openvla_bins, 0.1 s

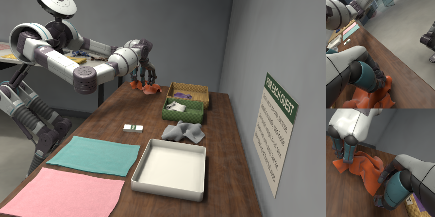R -109 -169 2026, -10 94 32, 60 -20 77, 38, tips 21 29 153, 30 87 155, 6 88 154. L -204 -210 2144, -9 94 33, 31 -29 91, 0, tips 20 -50 153, 30 -60 154, 5 -60 154. Base. Camera 1402, 9 -94 -33

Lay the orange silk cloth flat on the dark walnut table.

129 130 132 129 124 128 81 128 128 128 128 128 128 128 128 128 128 128 128 128 128 128 1 128 128 128 128 128 128 128 128 128 128 128 128
